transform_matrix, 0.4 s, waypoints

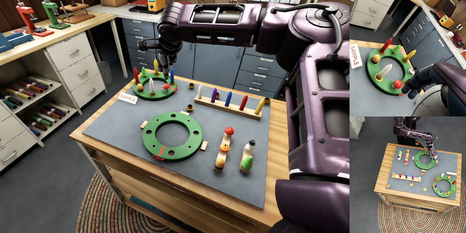R 592 -163 1107, 0 1 -100, 99 -12 0, 38, tips 13 14 105, 20 64 105, 5 65 105, -8 34 55, -18 33 50. Base. Head -20 46. Camera 106 -29 1399, 66 -23 -71, -33 -94 -1
matrix: 0.122 0.992 0.003 0.592 0.992 -0.122 0.005 -0.163 0.006 0.002 -1.000 1.107; gripper: 0.038; thumb: 0.013 0.014 0.105; index: 0.020 0.064 0.105; middle: 0.005 0.065 0.105; ring: -0.008 0.034 0.055; little: -0.018 0.033 0.050
base: 0.000 0.000 0.000
head: -0.341 0.803

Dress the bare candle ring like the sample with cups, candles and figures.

matrix: 0.264 0.965 0.005 0.611 0.965 -0.264 0.002 -0.261 0.004 0.004 -1.000 1.078; gripper: 0.025; thumb: 0.014 0.026 0.103; index: 0.020 0.057 0.104; middle: 0.005 0.058 0.104; ring: -0.008 0.034 0.054; little: -0.017 0.033 0.049
